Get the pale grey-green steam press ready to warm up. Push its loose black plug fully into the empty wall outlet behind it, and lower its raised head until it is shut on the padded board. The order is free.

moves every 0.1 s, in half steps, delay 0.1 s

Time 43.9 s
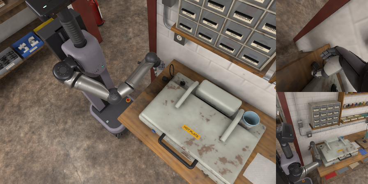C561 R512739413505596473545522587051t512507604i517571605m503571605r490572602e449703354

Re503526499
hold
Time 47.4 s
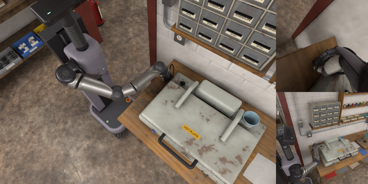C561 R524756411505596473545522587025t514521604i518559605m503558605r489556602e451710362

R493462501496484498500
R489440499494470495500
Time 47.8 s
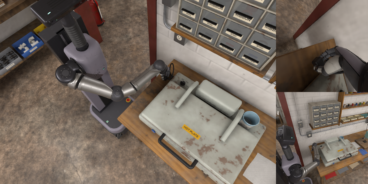C561 R523753411507596472540523589024t514521604i518559605m503558605r489556602e451708360

R491450505487434490500
R495460506486424487500
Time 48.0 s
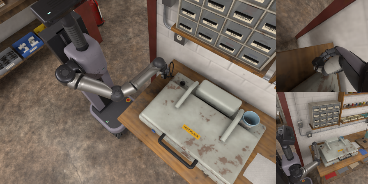C561 R522746410515594470525526593024t514521604i518559605m503558605r489556602e452706359

R495464506485418484500
R494466508486416483500
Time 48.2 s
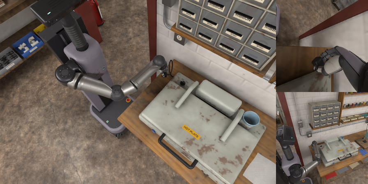C561 R522742411525592471506529596024t514521604i518559605m503558605r489556602e453703359

R494466508485416480500
R496466509486416478500
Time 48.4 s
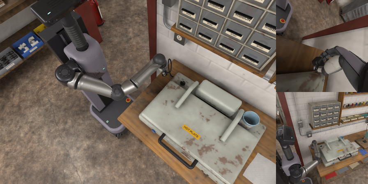C561 R522740411536590474484533593024t514521604i518559605m503558605r489555602e453701359

R497466507486416478500
R497466505485416475500t500528489e502488496
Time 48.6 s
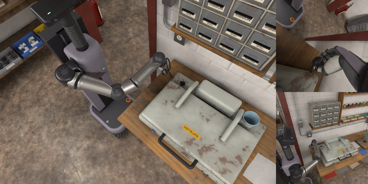C561 R522737412545587479469537587024t514521604i518559605m503558605r489555602e454699359

R499466506486418474500
R499466506486418469500
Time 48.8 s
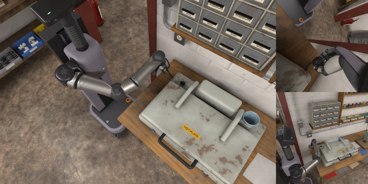C561 R522734413557582490447545572024t514521604i518559605m503558605r489555602e454698358

R499466506486420469500
R499466506485420467500
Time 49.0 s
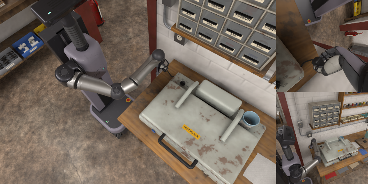C561 R523732414563578498438551560024t514521604i518559605m503558605r489555602e454697358

R502466505484422464500
R504466506483424459500
